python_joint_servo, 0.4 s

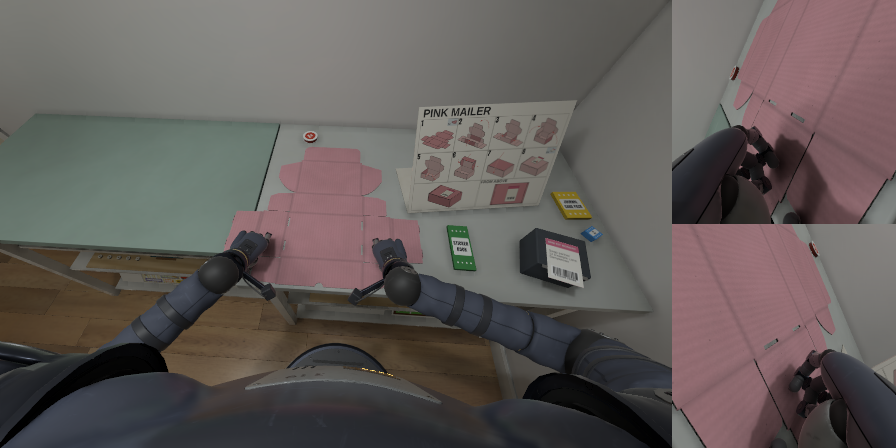R joints 20 36 -70 117 -12 -77 49, 410 -120 800, 18 -29 -94, 93 36 6, 31, tips 14 15 107, 16 79 108, 6 44 74, -10 40 66, -22 39 60. L joints -13 39 -25 121 -3 -56 19, 409 248 800, 18 28 -94, -93 37 -7, 31, tips 16 -16 107, 16 -79 108, 6 -44 74, -10 -40 66, -21 -39 60. Torso joints 759. Base. Head 4 58. Camera 117 4 1456, 53 3 -85, 6 -100 0
right.servo_j([0.355, 0.628, -1.222, 2.044, -0.208, -1.345, 0.851])
right.gripper.move(0.031)
right.move_thumb(0.014, 0.015, 0.107)
right.move_index(0.016, 0.079, 0.108)
right.move_middle(0.006, 0.044, 0.074)
right.move_ring(-0.010, 0.040, 0.066)
right.move_little(-0.022, 0.039, 0.060)
left.servo_j([-0.219, 0.675, -0.438, 2.108, -0.060, -0.980, 0.333])
left.gripper.move(0.031)
left.move_thumb(0.016, -0.016, 0.107)
left.move_index(0.016, -0.079, 0.108)
left.move_middle(0.006, -0.044, 0.074)
left.move_ring(-0.010, -0.040, 0.066)
left.move_little(-0.021, -0.039, 0.060)
torso.move(0.759)
base.move(0.000, 0.000, 0.000)
head.move(0.063, 1.011)

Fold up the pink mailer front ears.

right.servo_j([0.351, 0.631, -1.221, 2.039, -0.212, -1.339, 0.858])
right.move_thumb(0.023, 0.015, 0.106)
right.move_little(-0.021, 0.039, 0.060)
left.servo_j([-0.226, 0.685, -0.429, 2.104, -0.053, -0.969, 0.338])
left.move_thumb(0.019, -0.015, 0.107)
left.move_index(0.016, -0.079, 0.107)
left.move_little(-0.021, -0.040, 0.060)
head.move(0.060, 1.009)
